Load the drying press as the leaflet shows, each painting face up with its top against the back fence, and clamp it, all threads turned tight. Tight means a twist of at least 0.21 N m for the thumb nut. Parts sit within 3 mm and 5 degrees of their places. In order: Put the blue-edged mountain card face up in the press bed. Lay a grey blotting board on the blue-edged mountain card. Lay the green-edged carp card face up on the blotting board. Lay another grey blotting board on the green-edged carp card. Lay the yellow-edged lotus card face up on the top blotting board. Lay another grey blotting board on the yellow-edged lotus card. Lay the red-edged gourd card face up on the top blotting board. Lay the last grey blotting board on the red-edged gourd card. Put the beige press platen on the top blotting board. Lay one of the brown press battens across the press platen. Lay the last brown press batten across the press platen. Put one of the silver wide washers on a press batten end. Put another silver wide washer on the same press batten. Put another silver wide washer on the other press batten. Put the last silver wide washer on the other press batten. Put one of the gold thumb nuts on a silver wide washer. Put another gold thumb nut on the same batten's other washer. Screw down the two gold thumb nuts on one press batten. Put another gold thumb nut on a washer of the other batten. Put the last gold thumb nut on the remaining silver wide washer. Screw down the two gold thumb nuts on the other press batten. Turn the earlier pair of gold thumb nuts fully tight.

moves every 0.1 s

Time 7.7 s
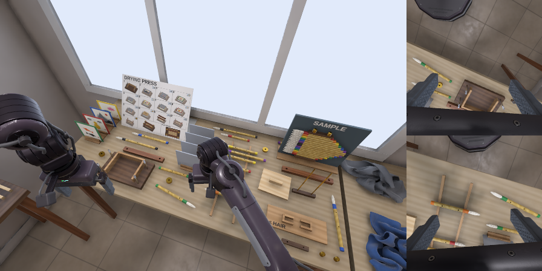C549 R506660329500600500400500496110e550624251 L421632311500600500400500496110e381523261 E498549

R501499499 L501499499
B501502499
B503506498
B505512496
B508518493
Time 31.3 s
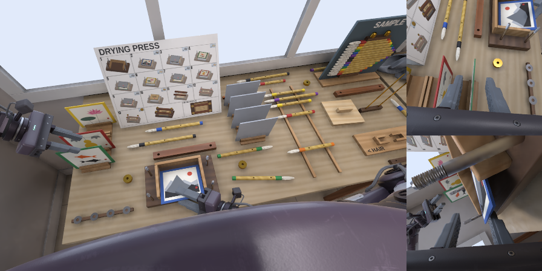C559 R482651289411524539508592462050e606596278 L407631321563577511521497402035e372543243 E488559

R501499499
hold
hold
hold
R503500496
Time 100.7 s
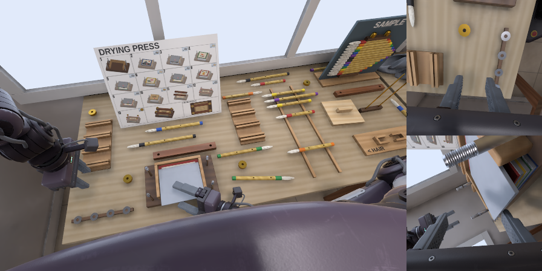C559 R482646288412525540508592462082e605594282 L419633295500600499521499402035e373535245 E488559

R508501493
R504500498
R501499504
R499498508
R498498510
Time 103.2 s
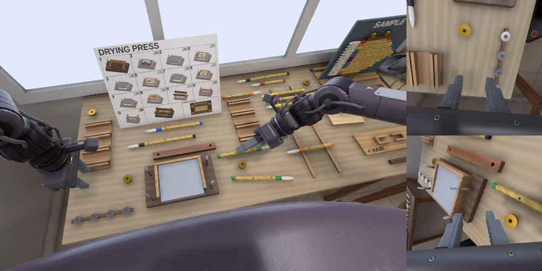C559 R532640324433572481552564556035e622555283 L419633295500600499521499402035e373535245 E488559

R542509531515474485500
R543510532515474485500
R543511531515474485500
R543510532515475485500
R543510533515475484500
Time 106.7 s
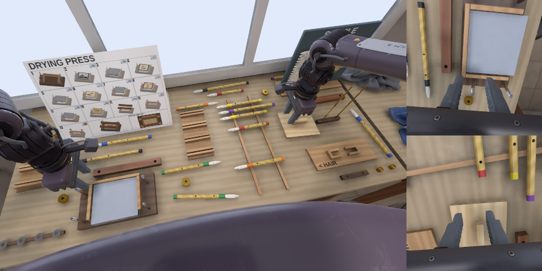C559 R579650361500600500486500599035e606548300 L418633295500600499521499402035e370535243 E488559

B505459499
B503468499
B502479499
B501490500
hold
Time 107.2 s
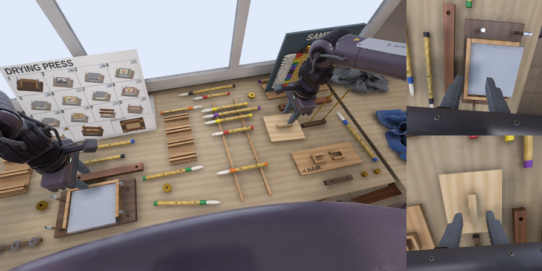C559 R578650361500600500486500599035e608548301 L418633294500600499521499402035e371535244 E488559

hold
hold
hold
hold
hold
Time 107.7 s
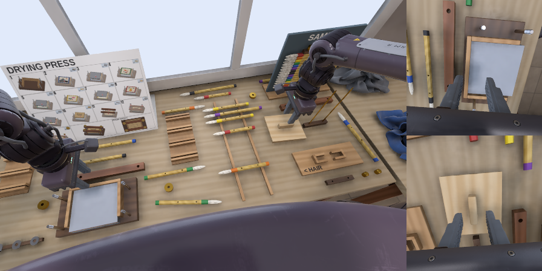C559 R579650361500600500487500599035e609548301 L419633295500600499521499402035e373535245 E488559

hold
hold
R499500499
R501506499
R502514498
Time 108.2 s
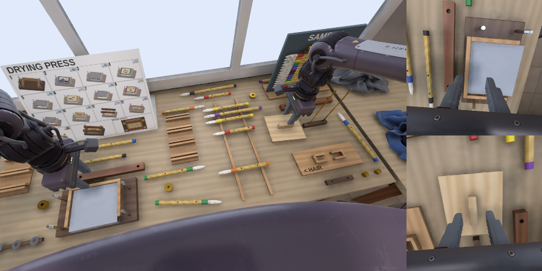C559 R580652361500600500487500599035e609549301 L419633295500600499521499402035e373535245 E488559

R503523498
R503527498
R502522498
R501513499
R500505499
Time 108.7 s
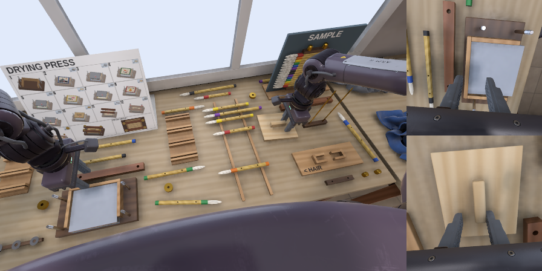C559 R581664361500600500486500599035e607553303 L419633295500600499521499402035e373535245 E488559

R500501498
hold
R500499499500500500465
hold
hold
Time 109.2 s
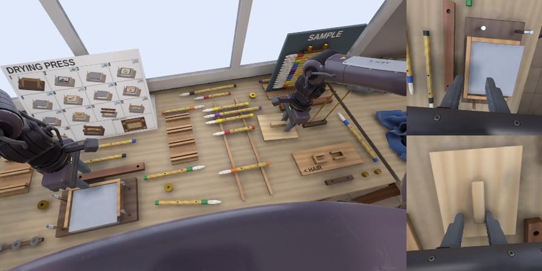C559 R581664361500600500486500599025e607554303 L419633295500600499521499402035e373535245 E488559

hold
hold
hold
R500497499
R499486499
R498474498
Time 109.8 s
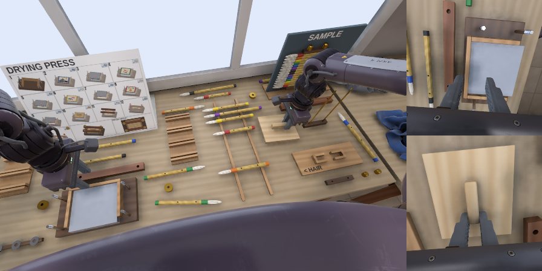C559 R581662361500600500486500599016e607553303 L419633295500600499521499402035e373535245 E488559

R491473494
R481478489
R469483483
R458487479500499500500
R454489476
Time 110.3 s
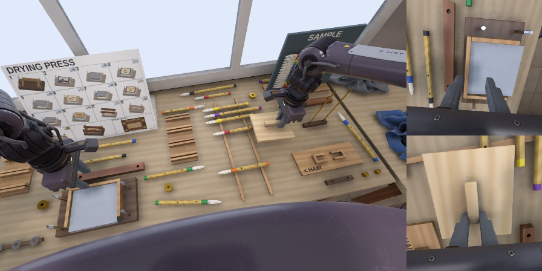C559 R568651354500600500486500599016e609549301 L419633295500600499521499402035e373535245 E488559

R453489475500499500500e489497512
R452489475e486496514
R453489475500499500500e483498516
R453489475e480499517
R453489476500499501500e477499519
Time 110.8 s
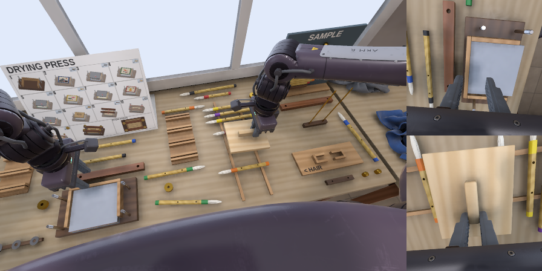C559 R542645340501600501484500599016e602548308 L419633295500600499521499402035e373535245 E488559

R454489476499498501500e474499520
R454489475e468494521 Le501499502
R453489475500499500500e463489521
R453489475e457485520
R454489475500499500500e456485517 Le501501503
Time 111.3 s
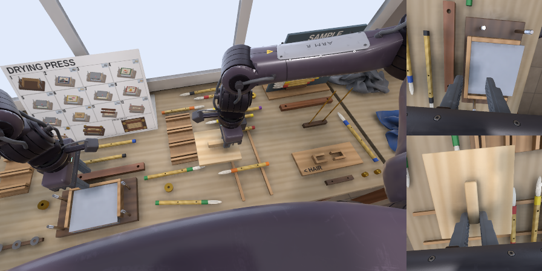C559 R516640327501600500482500598016e583544319 L419634295500600499521499402035e373535245 E488559

R454489476e456489514
R454489476500499501500e454487510
R454489476500499501500e451484506
R460490478e455485502
R468491482500499501500e464488499
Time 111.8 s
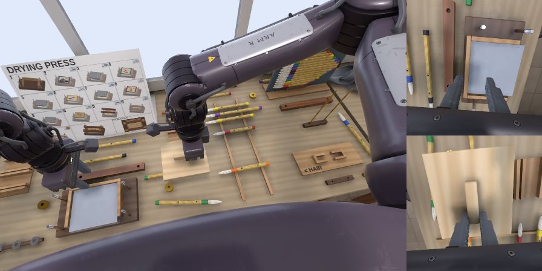C559 R491634314501600500481500598016e557535324 L419633295500600499521499402035e374535245 E488559

R481495489e480495499
R493497496e491499499
R499498499
R501499499
hold
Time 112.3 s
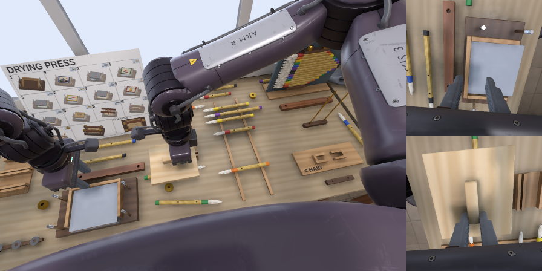C559 R485632311500600500480500598016e551533323 L419633295500600499521499402035e374535245 E488559

hold
B500502500
B498509500
B496519500
B494528500
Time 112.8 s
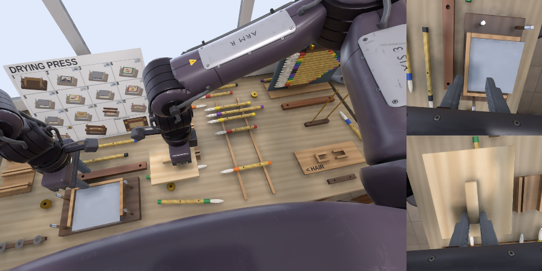C559 R484633311499600500480500598016e550533322 L418633294500600499521499402035e372535244 E488559

B492536501
B491544501
B490550501
B489553500
B488555501
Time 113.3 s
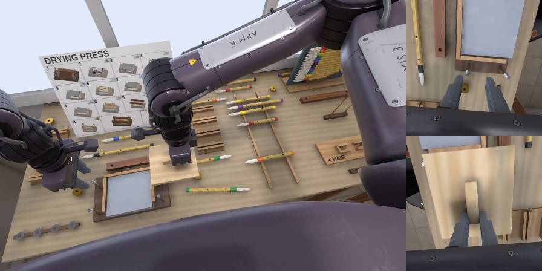C559 R485633311500600500480500598016e551533323 L419633295500600499521499402035e374535245 E488559

B488555501
B489555501
B489552500
B490548500
B491542501
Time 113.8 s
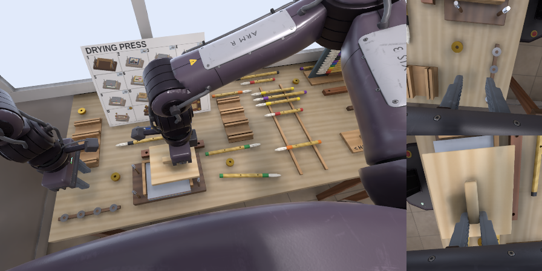C559 R485633311500600500480500598016e552533324 L419633295501600499521499402035e375535245 E488559

B493535501
B495527500
B496518500
B498508500
hold
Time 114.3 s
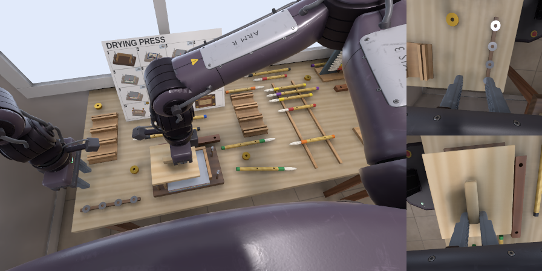C559 R486633311500600500480500598016e553533324 L420633295501600500521499402035e375535246 E488559

hold
hold
hold
hold
hold
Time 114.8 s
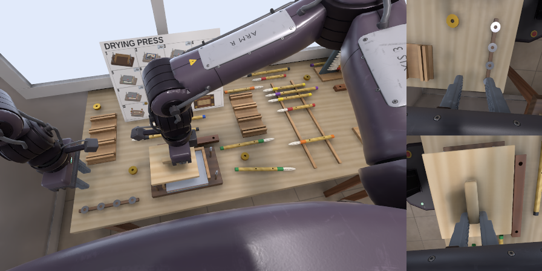C559 R485633311500600500480500598016e551533323 L419633295500600499521499402035e374535245 E488559

hold
hold
hold
R502507499500500499500
R503516499501500498500
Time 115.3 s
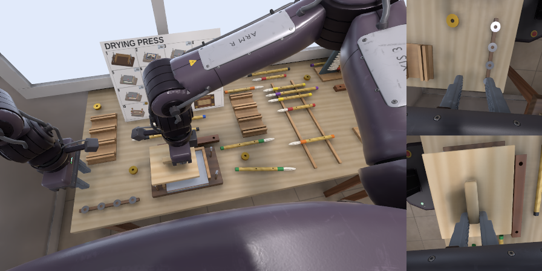C559 R485634311501600500480500598016e550534323 L419633295500600499521499402035e374535245 E488559

R504526499501500497500
R506532498501500496500
R505528498501500497500
R503520499
R501511499500500500500
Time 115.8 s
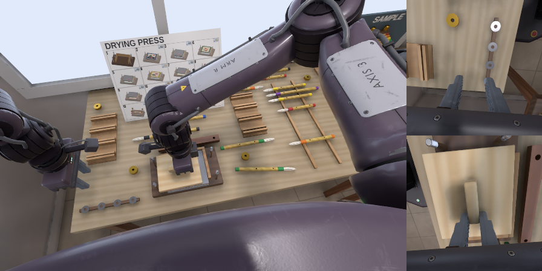C559 R487649311506600502480500598016e545542324 L419633295500600499521499402035e374535245 E488559

R500504498
R499501499
R498501499
R499501499500500502500
R501502499499500505500
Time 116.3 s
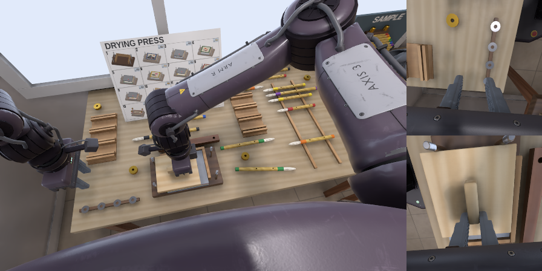C559 R486650311505600501480500598016e545544324 L419633295500600499521499402035e374535245 E488559

R502502500499500505500
R502502500
R502502501500500501500
R502502501
R502502502
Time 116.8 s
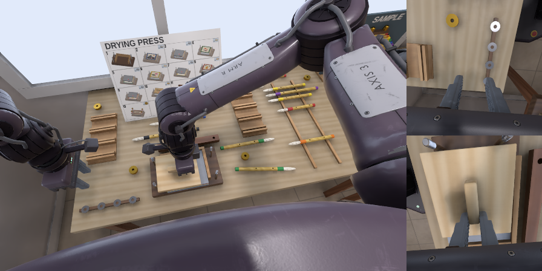C559 R486651311500600500480500598016e549544325 L419633295500600500521499402035e374535245 E488559

hold
hold
hold
R501498500
R501495500
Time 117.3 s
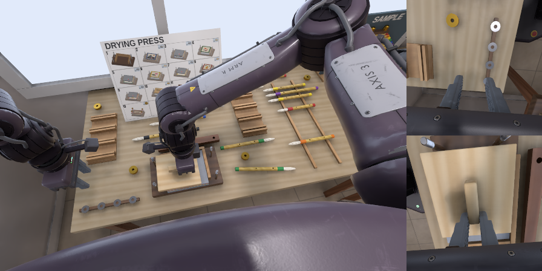C559 R486651311500600500480500598016e549544324 L419633295500600499521499402035e374535245 E488559

R501491500
R501489499
R501492498
hold
hold
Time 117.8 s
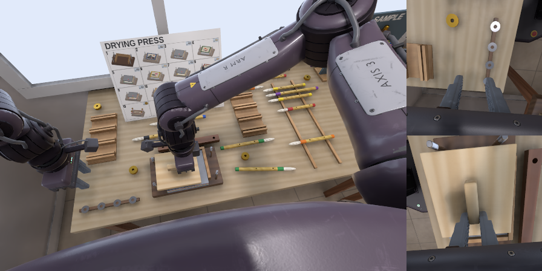C559 R486648311500600500480500598016e549542324 L419633295500600499521499402035e374535245 E488559

R501499500
hold
hold
R502499499
R502499500
hold
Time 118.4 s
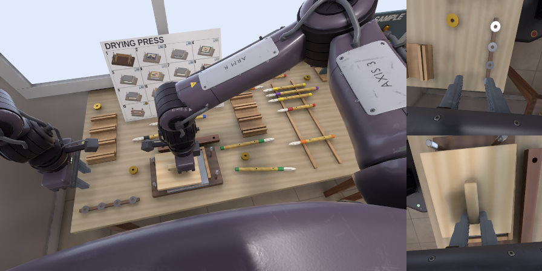C559 R487648312500600500480500598016e550542324 L419633295500600499521499402035e374535245 E488559

hold
hold
R502499498501500496500
R502499497502500492500
R501501497502500492500
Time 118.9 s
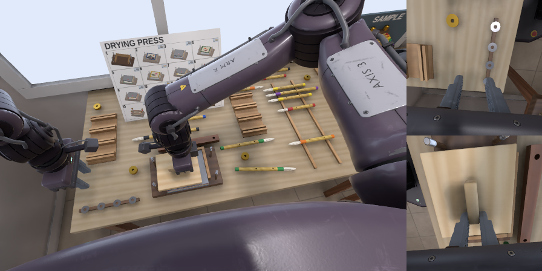C559 R487648311508600502480500598016e545542324 L419633295500600499521499402035e374535245 E488559

R501504498501500494500
R501505499501500497500
R501504499
R500502498500500500500
R498501498
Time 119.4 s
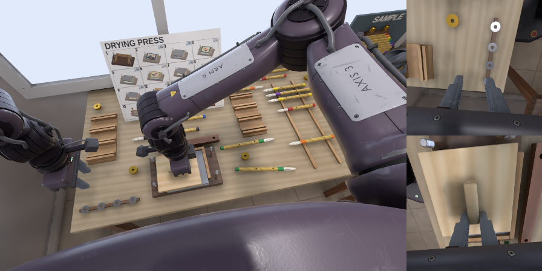C559 R486650311512599503480500598016e540543323 L419633295500600499521499402035e374535245 E488559

R499501499500500502500
R501502499499500505500
R502503500499500505500
R502502500499500503500
R502502501500500501500
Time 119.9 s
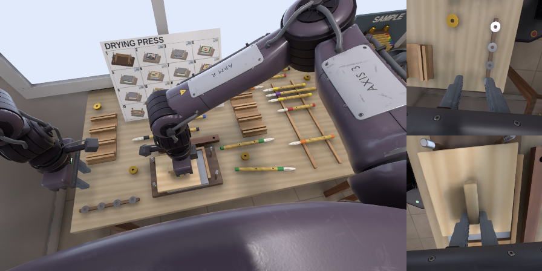C559 R486651311506600501479500598016e544544324 L419633295500600499521499402035e374535245 E488559

R502502502
hold
hold
hold
R501498501
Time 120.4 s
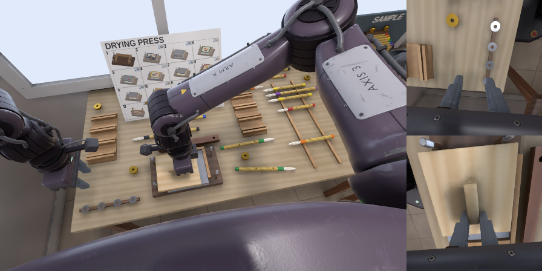C559 R486651312506600501479500598016e545544324 L419633295500600499521499402035e374535245 E488559

R501495501
R501491499
R501489498
R501492499
hold
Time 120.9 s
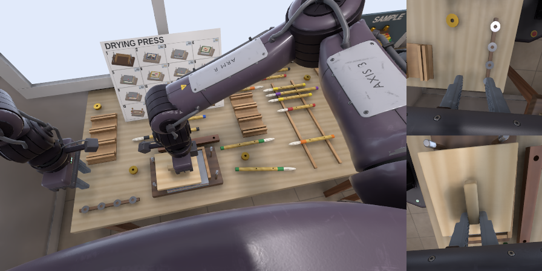C559 R487648312506600502479500598016e545542324 L419633295500600499521499402035e374535245 E488559

R501499499
hold
hold
R502498498501500496500
R502499497501500492500
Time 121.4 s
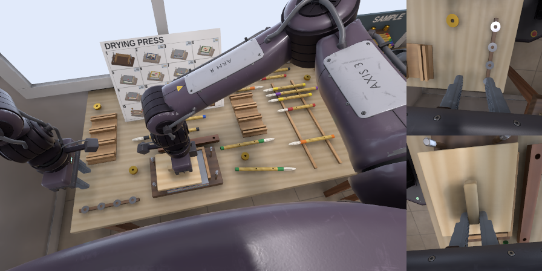C559 R487648311510599502479500598016e543542323 L419633295500600499521499402035e374535245 E488559

R501502498502500492500
R501506498501500495500
R501505499501500498500
R500502499
R499501499500500500500
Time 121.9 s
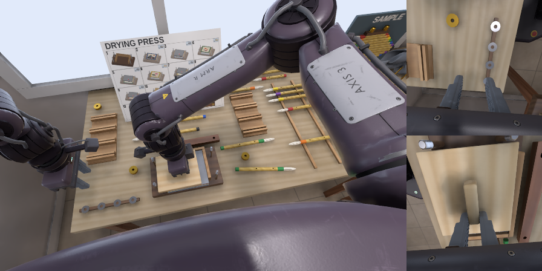C559 R486650311517599504480500598016e536543322 L419633295500600499521499402035e374535245 E488559

R499501498
R500502499499500503500
R501503500499500505500
R501503500499500505500
R501502500
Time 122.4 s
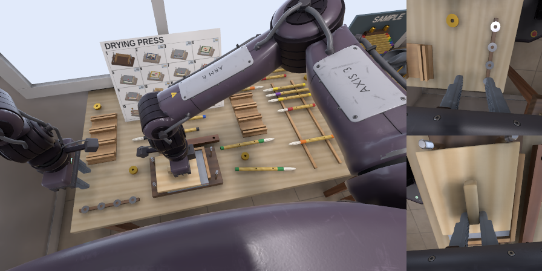C559 R486651311511599502479500598016e540544323 L419633295500600499521499402035e374535245 E488559

R501501501500500501500
R501502501
R501502501
hold
hold
R501498501
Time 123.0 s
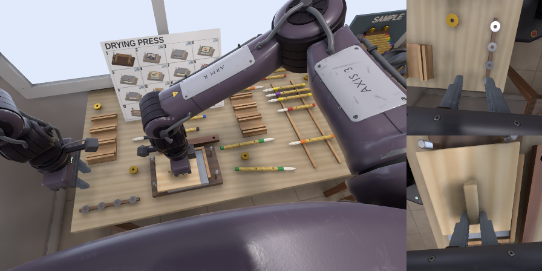C559 R486651311510599502479500598016e541544324 L419633295500600500521499402035e374535246 E488559

R501494501
R501491500
R502489499
R502492498
hold
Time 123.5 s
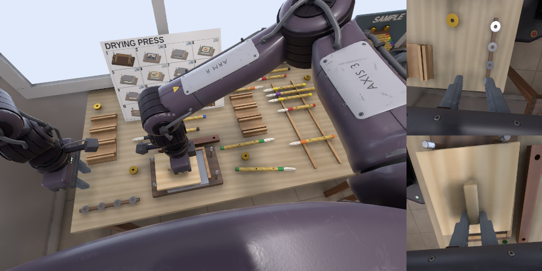C559 R486648311510599502479500598016e542542323 L419633295500600499521499402035e374535245 E488559

hold
hold
R508498500501500496500e493495498
R516498501502500492500e486489496
R516500501502500492500e486491496
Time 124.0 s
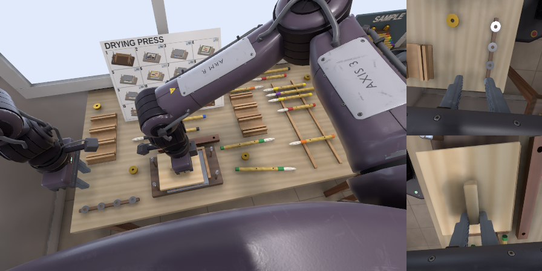C559 R490647312517599504479500598016e539539322 L419633295500600499521499402035e374535245 E488559

R512503500501500494500e487494496
R506504500501500496500
R501503500
R499501498
R499500498500500501500
